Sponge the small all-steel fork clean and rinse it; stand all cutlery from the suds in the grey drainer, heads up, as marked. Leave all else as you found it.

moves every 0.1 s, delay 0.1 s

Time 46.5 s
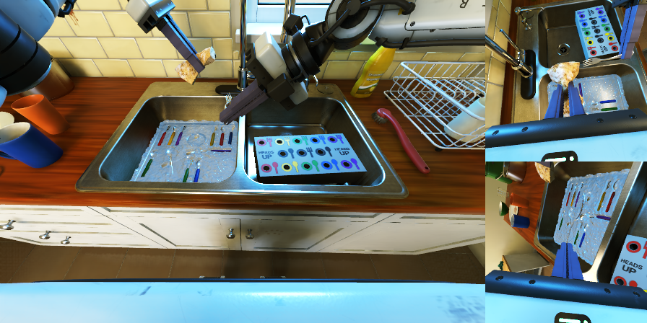C552 R490561328427568507569572511002e602506284 L471551371555584500502498400011e422515299 E500552

R510504502499500500500 L498507492499495502500
R511504502498500500500e506503497 L499507491498495502500
R510504502e506503497 L498507492498495502500
R509504502499500501500e506505497 L497507493498495502500
R514506503498500501500 L498511489498493503500
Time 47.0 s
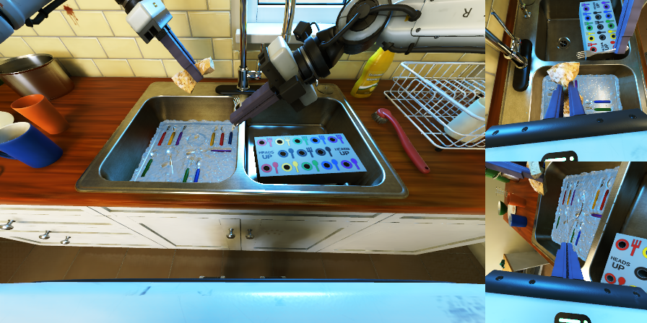C552 R496563330427568505568572510002e606508283 L470555366551586503512496401011e411516295 E500552

R527511507496500501500 L501524481497487506500
R537515509495500502500 L503536473495482509500e473499486
R541517510495500503500 L505541469494480510500e479497487
R543517510494500503500 L505542468494479509500e487496491
R543518510494500502500 L504543468493479509500
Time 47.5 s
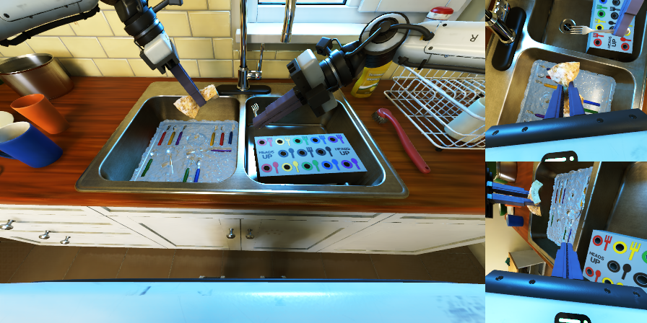C552 R513570334424565499565576503002e616519279 L471572354536593509542493410011e399515289 E500552

R538516509495500502500 L504544468493479510500
R522509505497500501500 L506544470492479510500
L507545474491478509500
L508548479490476507500
L510549483489476506500
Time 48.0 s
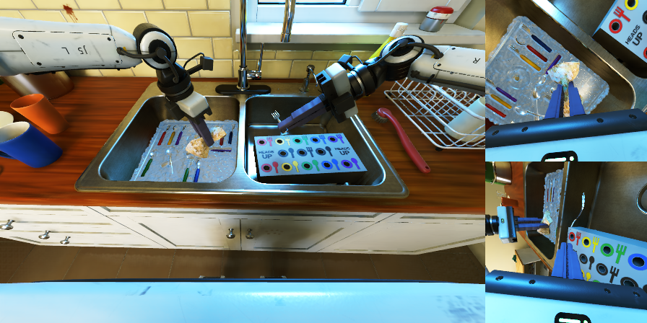C552 R526575337423563495563577499002e618524277 L475600337514599504580492440011e405516293 E500552

L509544488491481505500e525513515
L507537493494487503500
R500500500 L505528496497493501500
L503521498
L501511500
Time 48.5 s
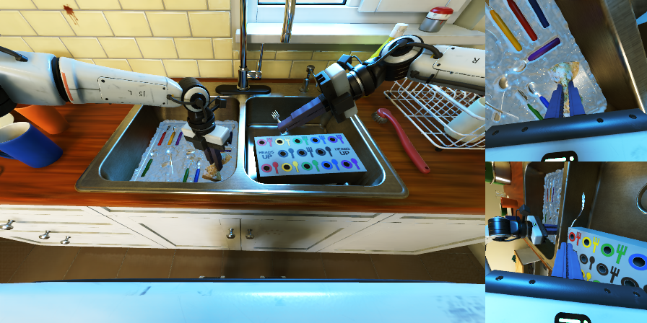C552 R526576337423563495564577499002e618524277 L479619333508600496591491460011e414524298 E500552

hold
R500500500 L500499500500500500500
hold
L500500500500500500540
L500500500500500500540
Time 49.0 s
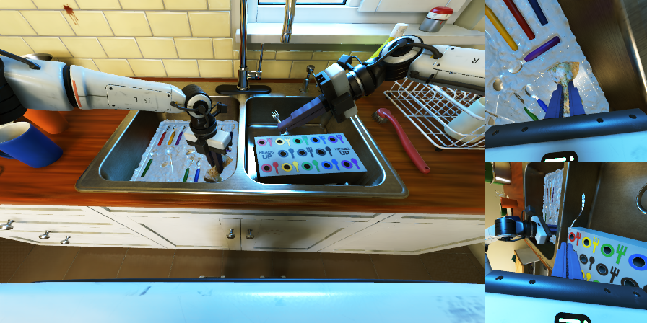C552 R526576337423563495564577499002e618524277 L479620333508600496591491460011e414524298 E500552

L500500500500500500540
L500500500500500500540
L500500500500500500540
L500500500500500500539
hold
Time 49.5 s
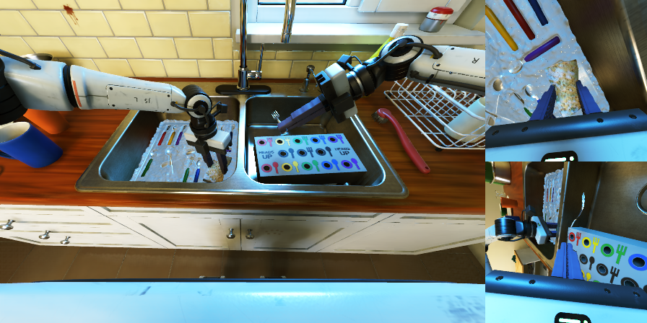C552 R526576337423563495564577499002e618524277 L479621333508600496591491460051e414524298 E500552

hold
hold
hold
L499495500
L498475501
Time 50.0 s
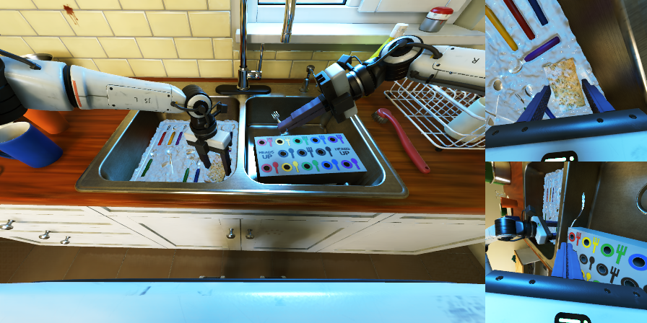C552 R526576337423563495564577499002e618524277 L479620333508600496591491460072e414524298 E500552

L497456502501500500500
L499448503504501499500
L501449505507502498500
L505451512510503497500
L509453520512503497500e497477490
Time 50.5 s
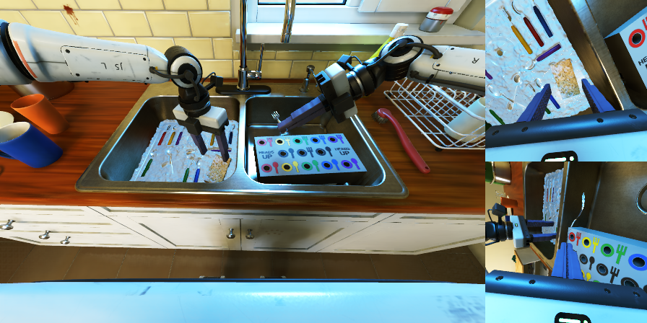C552 R526576337423563495564577499002e618524277 L479593336512599507590492457072e408511293 E500552

L513457529514503496500e502480493
L517461536516504495500
L518464539517504495500
L518465540518505495500
L519465541518505495500
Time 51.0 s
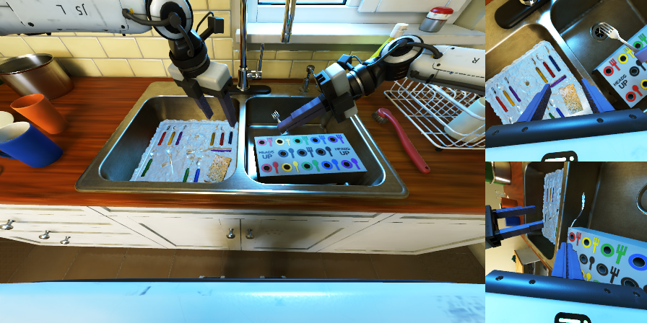C552 R526575337423563495564577499002e618524277 L487573353520592532586499450072e410504291 E500552

L519465541518504495500
L519465540518504494500
L519464540518504494500
L519464540518504495500
L520465540518504495500e512499504
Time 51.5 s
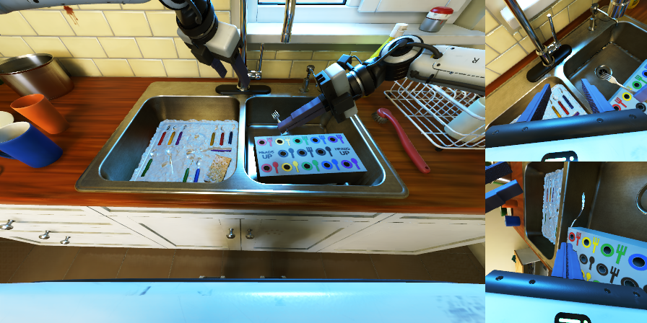C552 R526575337423564495564577499002e618524277 L497553376532574558582509444072e416503292 E500552

L520468541518504495500e514502506
L521475542516504495500e518508509
L522494542511503496500e527516514
L520509538506501498500
L512510522
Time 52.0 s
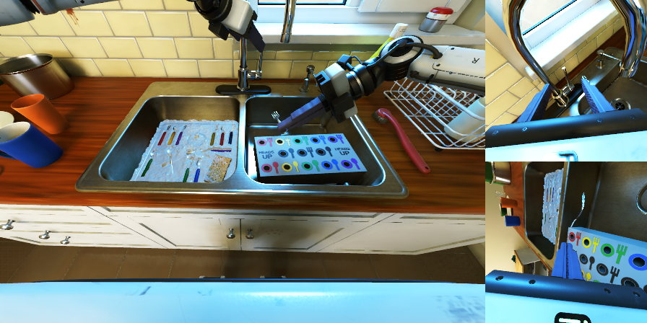C552 R526576337423564495564577499002e618524277 L509542399542555573579518441072e429509298 E500552

hold
hold
L500501500
L500501501500500500460
L500501500500500500460
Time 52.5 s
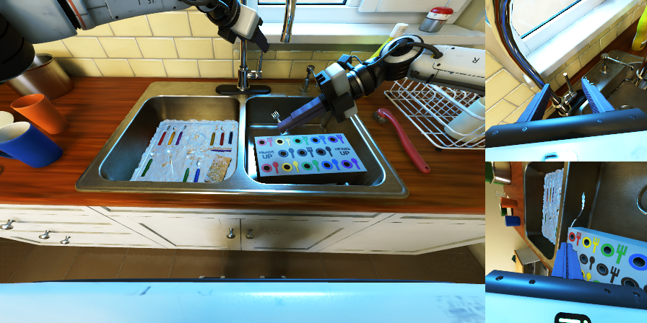C552 R526575337423563495564577499002e618524277 L511544402542553574579518442072e430510299 E500552

L500500500500500500460
L500500500500500500462
hold
hold
hold
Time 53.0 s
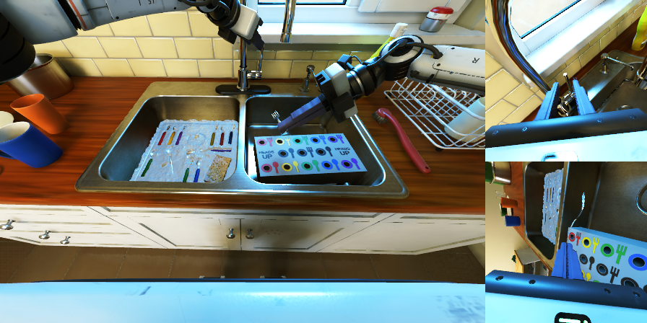C552 R526575337423563495564577499002e618524277 L511544402542553574579518442032e430510299 E500552

hold
L501502502
L506508511
L512514520
L513516521
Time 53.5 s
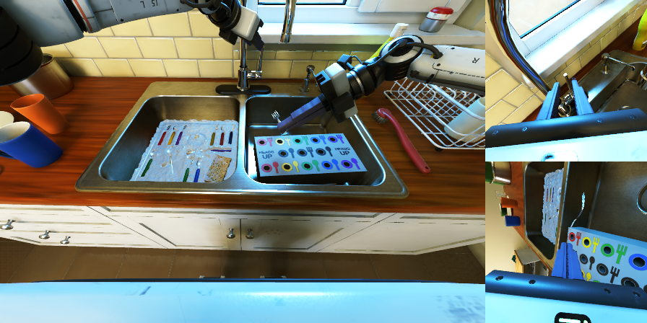C552 R526575337423564495564577499002e618524277 L513546406542553573579518442028e436514301 E500552

L511514519
L509512517
L508510515
L505506508
hold
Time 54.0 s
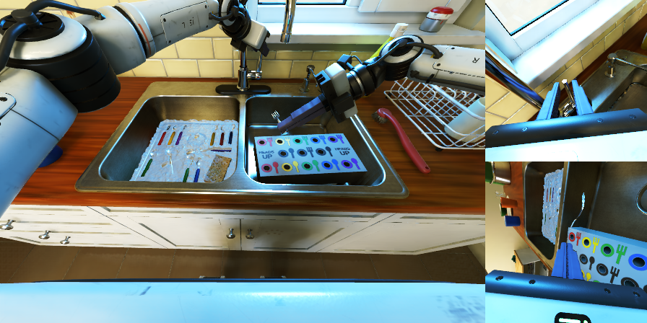C552 R526575337423564495564577499002e618524277 L518553415542554573579518441028e450522302 E500552

hold
L500499501
L500500501500500500483
hold
hold
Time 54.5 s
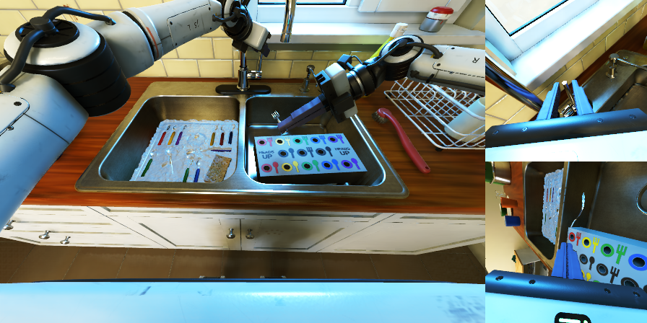C552 R526575337423563495564577499002e618524277 L518553415542553573579518442028e450523302 E500552

L500500500
hold
R500501508 L498499498503501502500
R499502519e488500513 L498500492507503505500
R498502525e483499517 L498501487509505508500
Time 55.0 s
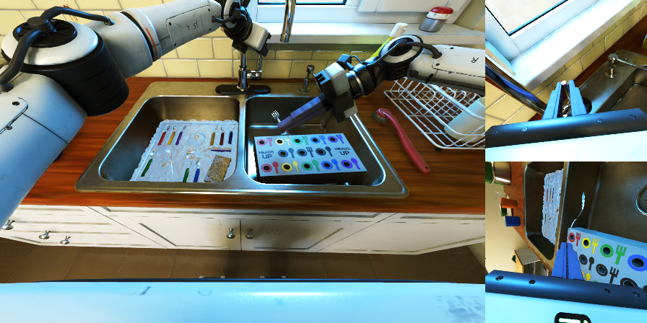C552 R526576340423563495563577499002e616524280 L518553414542552574578520441015e445521302 E500552

R498502527 L498502485509505510500
R499502527 L498503485509505510500
R499502527 L498504485509506511500
R498503523 L499504489506504509500
R499503518 L500502495503502505500
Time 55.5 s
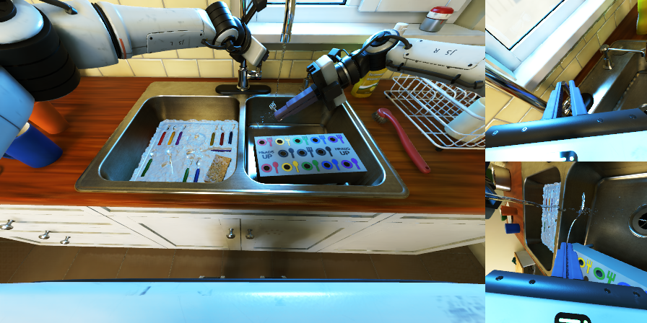C552 R526577355423563495563577499002e605526289 L518554407543544579568541440016e436515301 E500552

R500504515
R500503513
R499502507
R500500500
R501498494
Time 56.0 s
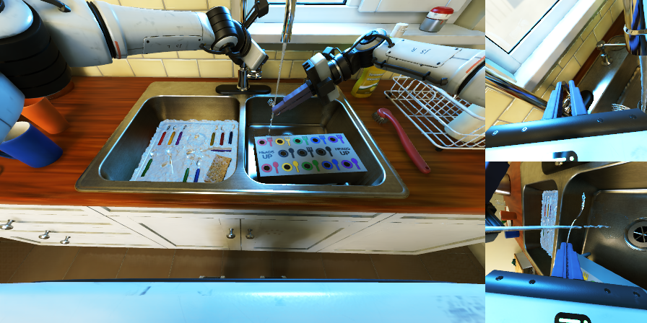C552 R525579361423563495563577499002e600528292 L518555406543544579567543439015e436515301 E500552

R501496489
R501496488
R501497489
R500498491e508502495
R500498493
